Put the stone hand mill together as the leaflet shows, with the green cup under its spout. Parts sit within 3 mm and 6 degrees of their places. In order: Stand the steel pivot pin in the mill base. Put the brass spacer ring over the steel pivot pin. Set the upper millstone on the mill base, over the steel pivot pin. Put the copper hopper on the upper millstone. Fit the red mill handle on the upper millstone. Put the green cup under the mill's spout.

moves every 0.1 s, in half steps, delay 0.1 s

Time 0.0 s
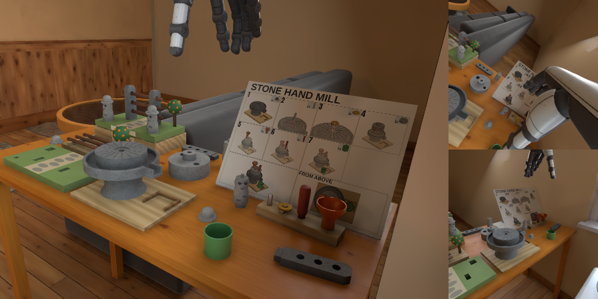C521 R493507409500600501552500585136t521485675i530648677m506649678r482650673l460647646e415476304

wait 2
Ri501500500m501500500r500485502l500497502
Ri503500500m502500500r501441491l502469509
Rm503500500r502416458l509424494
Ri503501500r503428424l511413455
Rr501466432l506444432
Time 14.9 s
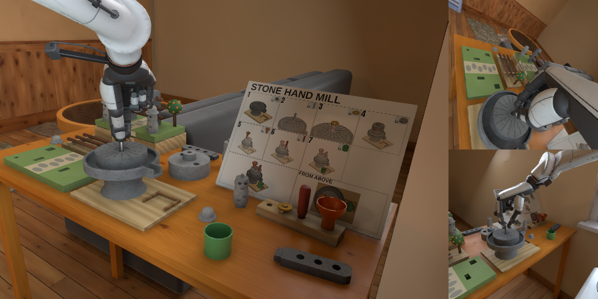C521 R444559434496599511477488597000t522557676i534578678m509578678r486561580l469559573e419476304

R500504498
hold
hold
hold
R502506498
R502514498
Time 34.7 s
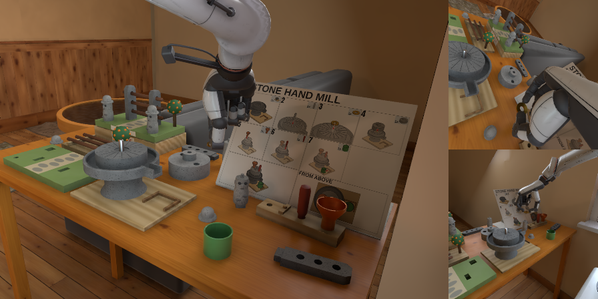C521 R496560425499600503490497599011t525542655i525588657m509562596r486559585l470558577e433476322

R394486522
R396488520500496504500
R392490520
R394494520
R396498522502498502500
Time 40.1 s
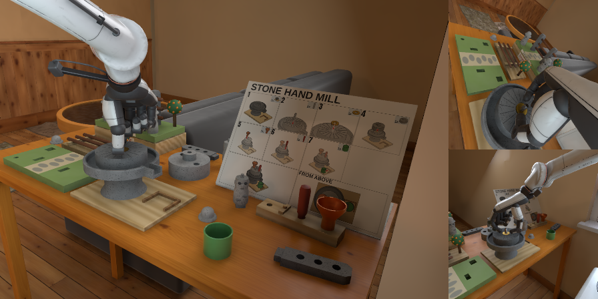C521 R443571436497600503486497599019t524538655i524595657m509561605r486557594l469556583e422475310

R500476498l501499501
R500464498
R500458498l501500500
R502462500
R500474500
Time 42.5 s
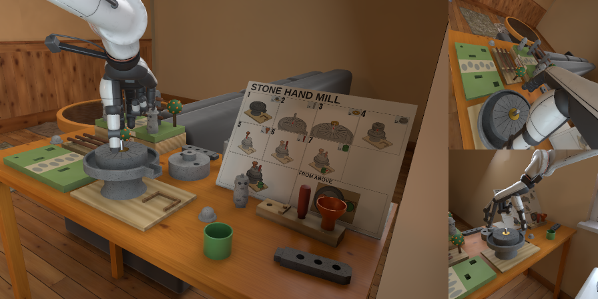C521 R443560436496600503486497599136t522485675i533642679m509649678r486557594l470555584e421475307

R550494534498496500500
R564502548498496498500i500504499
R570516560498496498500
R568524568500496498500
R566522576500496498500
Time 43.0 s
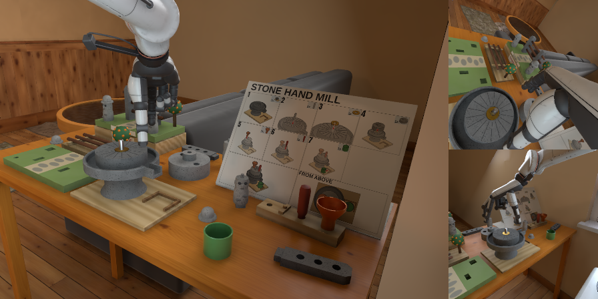C521 R457560447497600501482499598136t522487676i534644679m509646678r486557594l470555584e427476322

R564512578502496498500
R558510574502496496500
R552514564
R540528548502498498500
R528538534502498498500
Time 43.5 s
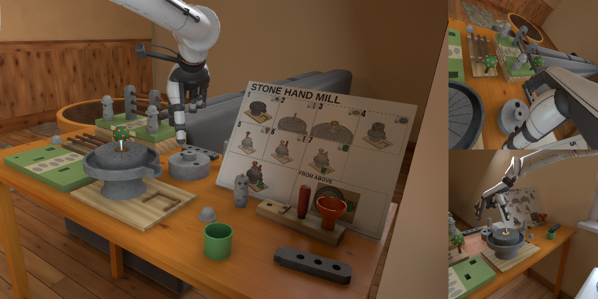C521 R474566467499600499478500598136t522487676i534645678m509646678r486557594l470555585e440483345

R518538522
R510528514
R504514506502500498500
hold
hold
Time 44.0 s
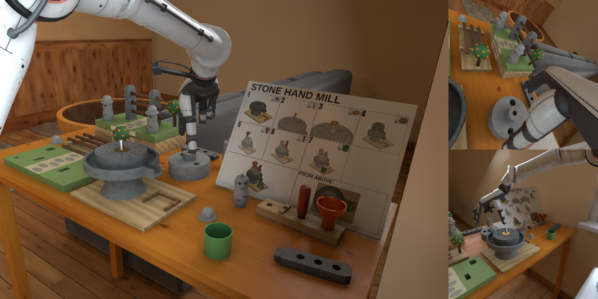C521 R479574473499600499477501597136t522487676i534646678m509646678r486557594l470555585e445487353

hold
hold
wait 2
R498498496
hold
hold
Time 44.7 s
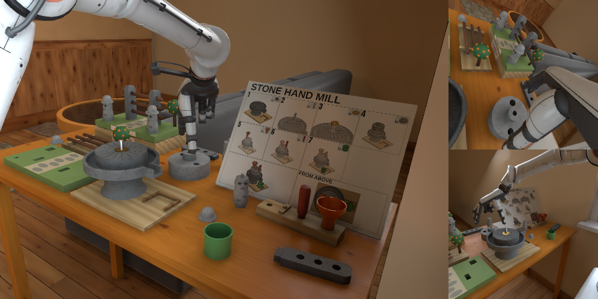C521 R479574473500600500477500597136t522487676i534646678m509646678r486557594l470555585e444487353

hold
R502512498502498500500
R504530498
R504544496
R502548496
R502550498
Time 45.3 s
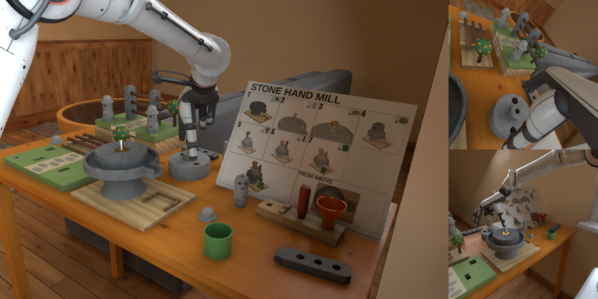C521 R480580473500600500476499597136t522487676i534646678m509646678r486557594l470555585e445488354

R500548498
R500538498
R500526498
R500510498
R500502498
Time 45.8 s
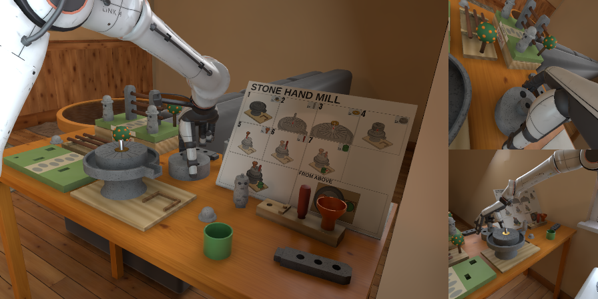C521 R480592473500600500476500597136t522487676i534646678m509646678r486557594l470555585e447490357

hold
hold
Rt500507501i500497500m500495500
hold
Rt499506500i500499500m500495500
Rt499504500i500504499m500495500
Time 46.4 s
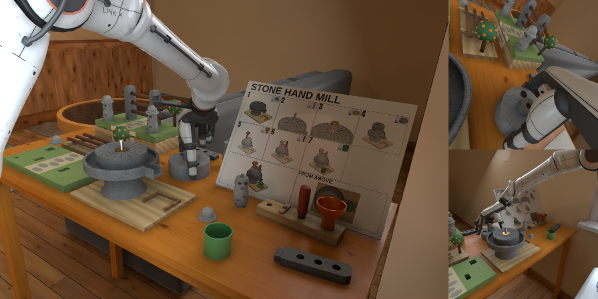C521 R480592473500600501476499597127t522493677i533641679m509642678r486557594l470555585e447490357

Rt499504500m500495500
Rt500505500m500495500
Rt500504500m500495500
Rt500499500m500495500
Rm500495500
Rt500511501i500496501r500500498l500500499
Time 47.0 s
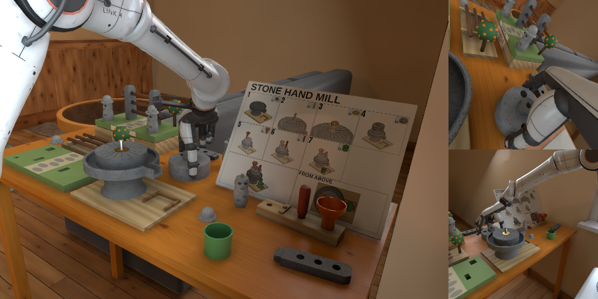C521 R480593473500600501476499597123t521496677i533646678m509634678r486557594l470555585e447490357

Rt501524501i500490503m500490500r500500496l501500496
Rt501533500i499486503m500486499r500500496
Rm500484499r500500496l501501496
Ri499490502m500482499r500500496l501501496
R498494498r500501496
R500486498t500529500i500492502r500501496l501501497
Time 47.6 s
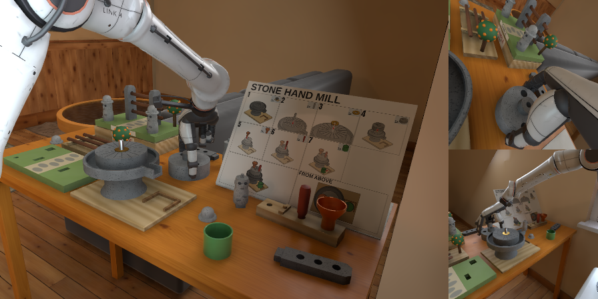C521 R480593473500600501476499597114t522501677i533639680m509634678r486557588l470556579e447490357

R500472498r500501496l500501497
R500456498
R500448500r500501496l500501497
R500452500
R502460498
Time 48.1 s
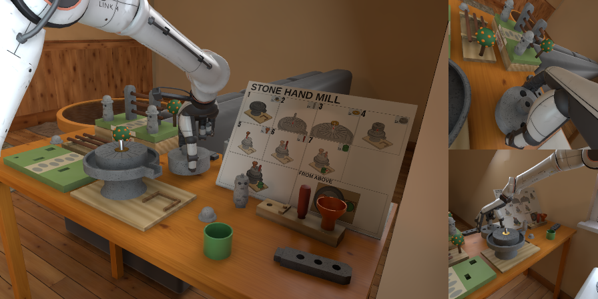C521 R480587473500600501476499597114t522501677i534639680m508635678r486558583l470558575e446489355

Rr499502498l500501498
hold
hold
hold
R494476492502496502500
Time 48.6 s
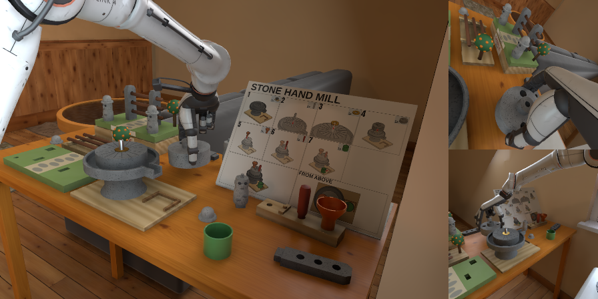C521 R480583473500600500476500597114t522501677i534639680m508635678r486560580l469559572e445488354

R486458484502494502500
R480436474500490500500
R474424468498484502500
R470414466498482502500
R468412462498480502500
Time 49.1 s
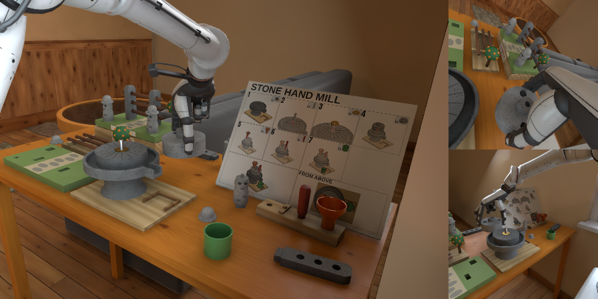C521 R475572468499600501468499595114t521501677i534639680m508635678r486560580l469559572e443485349

R458420448498480504500
R448436436498482504500
R440446430498482504500
R436450432498482504500
R436464434496482504500
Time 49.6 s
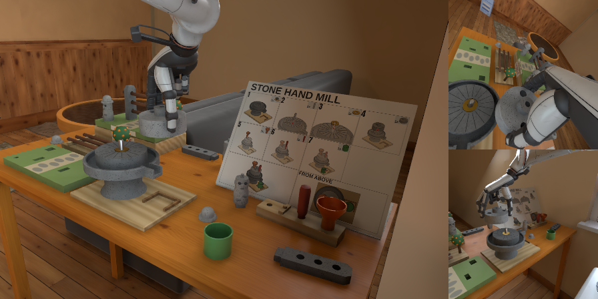C521 R463554454498600501452498588114t521501677i534639680m508635678r486560580l469559572e436479336

R436478436496484504500
R444494444496486504500
R452502452498488502500
R464506466498492502500
R474504476498494504500
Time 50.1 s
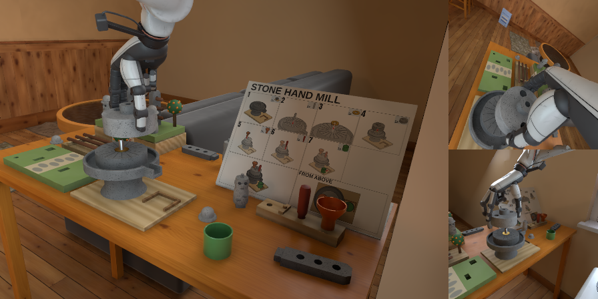C521 R447551438497600500440498580114t521501677i534639680m508635678r486560580l469559572e428476322

R488498488
R496494494
hold
hold
R502496498498500500500
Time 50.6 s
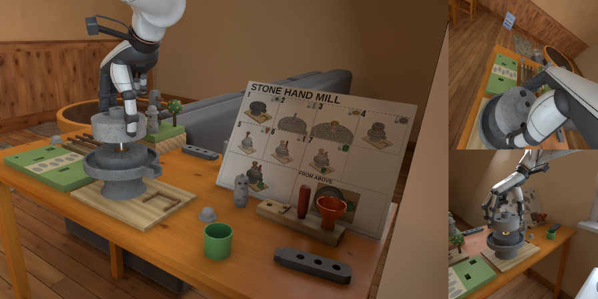C521 R443552435495600499438498579114t521501677i534639680m508635678r486560580l469559572e427475320

R502498498498500502500
R502502498
R502504498
R502504498
R500500498
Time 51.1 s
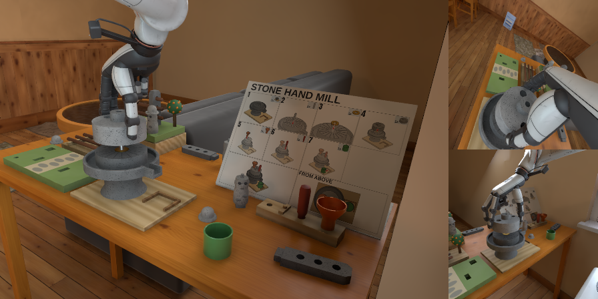C521 R444555435494600498438498579114t521501677i534639680m508635678r486560580l469559572e427475322

R500498498t500529500i498493501m501481499r500501499
R500498498
R500498498
R500496498
hold
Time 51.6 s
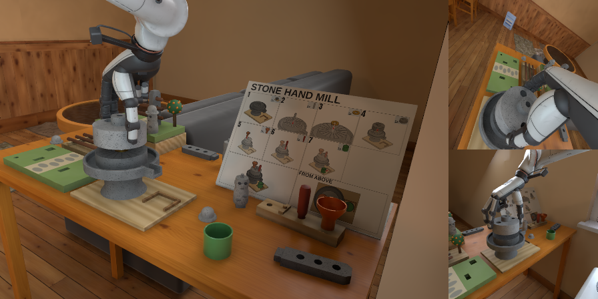C521 R444557435494600498438498579113t521502677i533638680m509635678r486561579l469559572e427476322

hold
R500500496
R500508496
R500512498
R500508498
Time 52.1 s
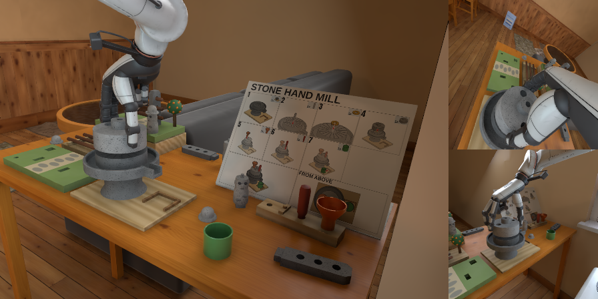C521 R444560435494600498438498579113t521502677i533638680m509635678r486561579l469559572e428476322

R502504498
R500506496t499522500i500496501m501485499
R500502496t500507500i500499500m500495500
Rt500499500i500501500m500501500
Rm500501500
Rt500498500i500502500m500502500
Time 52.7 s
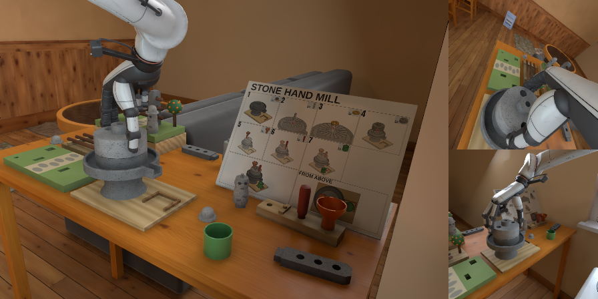C521 R444562435494600498438498579117t521500677i533640679m508636678r486561579l469559572e428476323

Rt500498500m500502500
Rt500493500i500503499m500506500r500499502l500499502
Rt501491500i500505498r500496504l501496504
Ri500506498r500497509l500499506
Ri500507498r500499506l502497506
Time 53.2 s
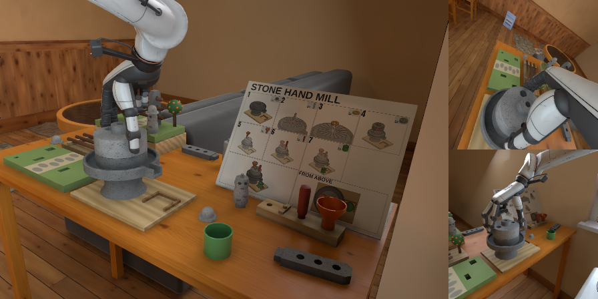C521 R443562435494600498438498579130t521491677i533643679m509643678r486558582l469557574e428476323

Ri500508497r500500504l501499507
Ri500505498r500500503l501499506
Ri500501500r500500503
Ri500497501r500500503
Ri500496502r500500503l500500502
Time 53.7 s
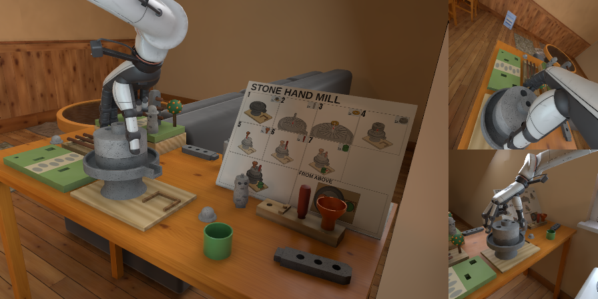C521 R444562435494600498438498579136t522490677i533651676m509643678r486557590l470555583e428476323

R500496498i500495502r500500503
R500480498i500496501
R500460498t500503500i500499500m500497500
R504442498500504500500t500508500i500495500m500492500r500500501
R508434498500508500500t500512500i500490500m500488500
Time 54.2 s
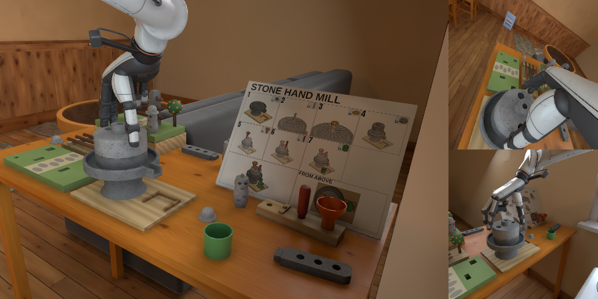C521 R444556435494600498438498579130t522492677i533645678m509642678r486557593l469555585e427476322

R520448494500518500500t499511500i500488500m500488500
R532472488500530500500t499511500i501490500m500488500
R546486484500536498500t500511500i501489500m500488500
R556492480500536498500t500511500i500489500m501488500
R564498478500536498500t500510500i500489500m501495500
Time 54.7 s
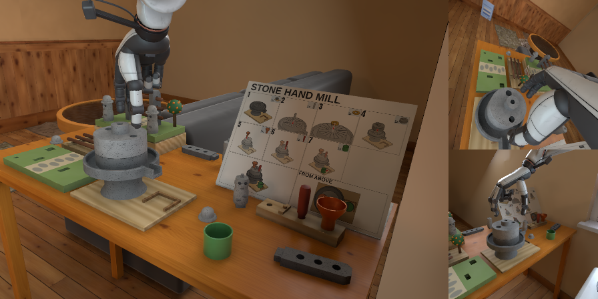C521 R452546433494600499460498591093t521510677i534627678m508622678r486557594l469555585e424475315

R570502476500536498500t500502500i500491500m500495500
R576506474500536498500t500502500i500496500
R578506474500538496500t500499500i500501500m500499500
R580508474500536496500t500507499i500498499m500497499r500500498l501500498
R582510474500536496500t500501500i500498500m500499500r499500500l501500500
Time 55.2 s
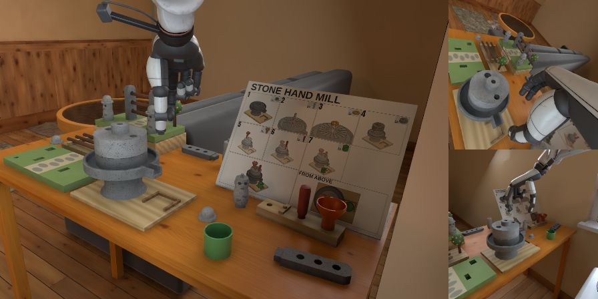C521 R472548426495600501494498600080t521516677i534618678m509616678r486557594l469555585e421475311

R584512472498538496500t500503500m500497500l501500500
R584512472498538496500t500499500m500501500r500500501l500500501
R584512474498536496500m500501500
R584512474498536496500
R584512472500538496500
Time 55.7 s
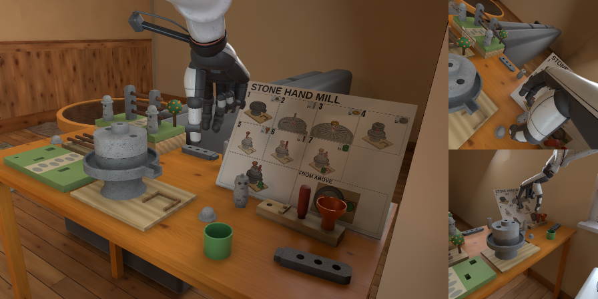C521 R496551419496600502529499596076t521518677i534615678m509615678r486557594l470555585e421475311

R586512472498538496500
R584512474498536496500
R586514474498536496500
R582514474498536496500
R584514474498536496500
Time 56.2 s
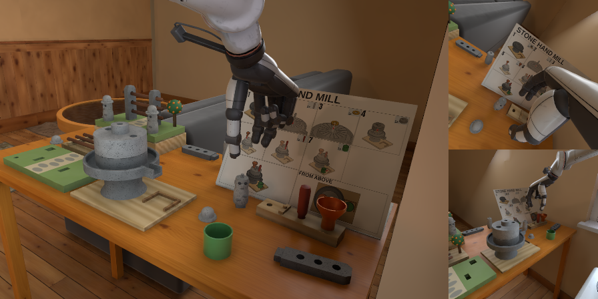C521 R519555412497600502561500579076t521518676i534615678m509615678r486557594l470555585e425475315

R584514474498538496500
R584516474498538496500
R580518476498536496500
R582520476498536496500
R576522478496536496500
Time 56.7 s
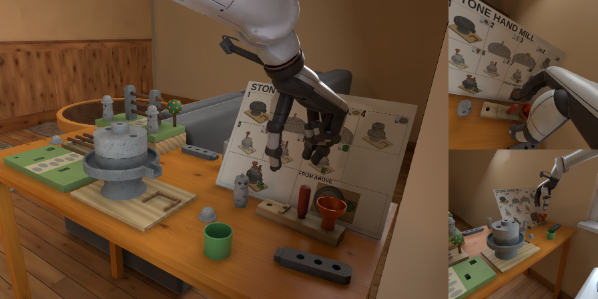C521 R542559405498600502585500553076t521518676i534615678m509615678r486557594l470555585e434476321

R570524478496534496500
R558524484498528496500
R546524488498524498500
R534520490498518498500
R524514492498512496500
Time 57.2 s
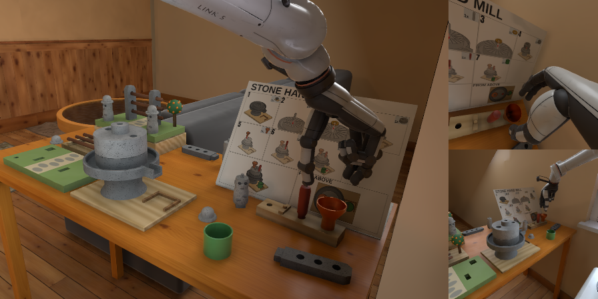C521 R559566400499600501596501527076t521518676i534615678m509615678r486557594l470555585e444479328

R512506496
R502502498500502498500
hold
hold
R498510502
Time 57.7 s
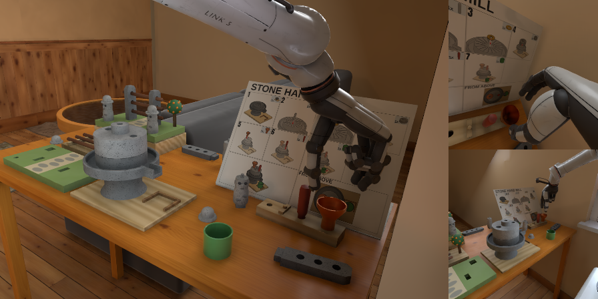C521 R561567399500600501597500523076t521518676i534615678m509615678r486557594l470555585e446480329

R496522506
R494532504
R496534502
R498534500500500500500
R498532500
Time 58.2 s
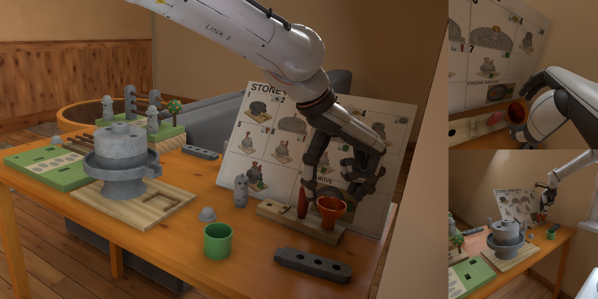C521 R561575400500600500597500523076t521518676i534615678m509615678r486557594l470555585e448480330

R498526500
R498516500
R498506498
hold
hold
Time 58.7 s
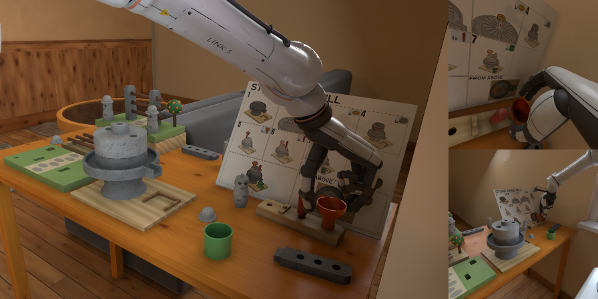C521 R561580400500600500597500523076t521518676i534615678m509615678r486557594l470555585e449481331

hold
Rt500505500i500495500m500495500
hold
Rt500505500i500495500m500495500
Rt500504500i500495500m500495500
Rt500504500i500494500m500495500
Ri500494500m500495500
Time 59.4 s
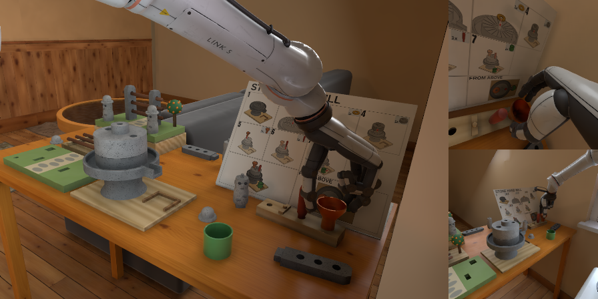C521 R561580400500600500597500523065t521523677i534610678m509609678r486557594l470555585e449481331

Rt500504500i500494500m500495500
Rt500504500i500494500m500495500
Rt500504500i500494500m500495500
Rt500499500i500499500m500499500
Rt500504499i500498499r500500499l500500499
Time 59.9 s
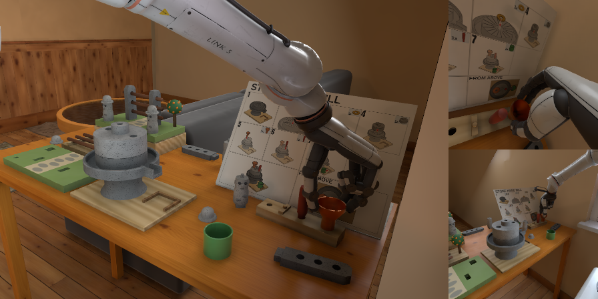C521 R561580400500600500597500523053t521527677i534601679m509602678r486557594l470555585e449481331

Rt500508499i499497499m500498499r500500496l501500496
Rl501501496
Rt501508499i499495499m500496499r500500496l501501496
R500492498r500500496l501501496
R500486498r500500496
R498474500r500501496l501501497
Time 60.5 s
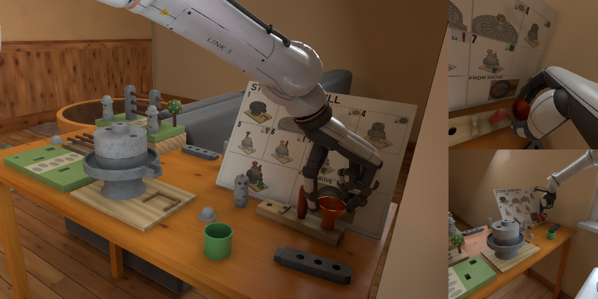C521 R561580400500600500597500523052t521528676i533601678m509602678r486557588l470556580e449481331

R498462500r500501496l500501497
R500456498
R500460498r499501496l500501497
R498472498
Rr499501497l500501497
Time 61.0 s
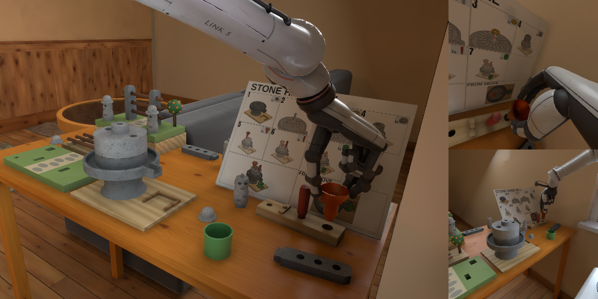C521 R561571400500600500597500523051t522528676i533601678m509602678r486558583l470558575e447480330

hold
Rr500502499l500501499
hold
R494488498
R488472498r500502499
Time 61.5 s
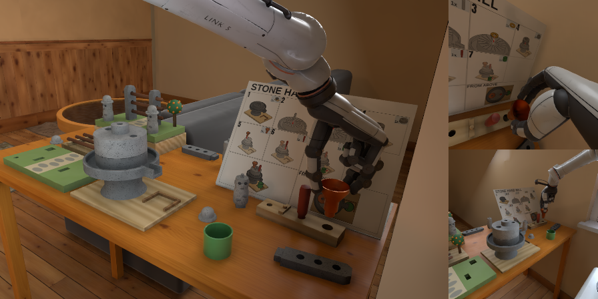C521 R560569400500600500597500523051t522528676i533601678m509602678r486560580l469559573e447480330

R476452496
R460434496
R444422500498500500500
R432422508
R418432518
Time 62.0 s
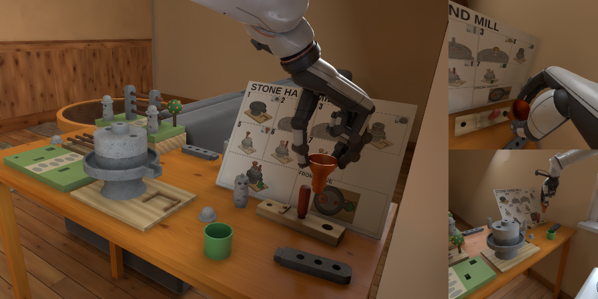C521 R550554400501600500597499523051t522528676i533601678m509602678r486561579l469560572e439477325

R410446524
R406456528
R402464532
R402470534
R402474536
